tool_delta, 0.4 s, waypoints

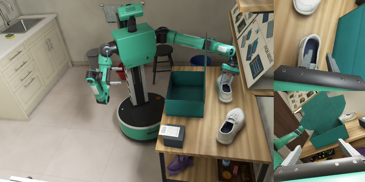R -238 878 1335, 100 7 -5, -7 34 -94, 110. L 468 980 1259, -35 89 -29, -93 -30 20, 41. Base. Camera 1116, -8 61 79, 99 13 0

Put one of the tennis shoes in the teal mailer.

R500500500500500500500 L473498576501501497500 B500500500
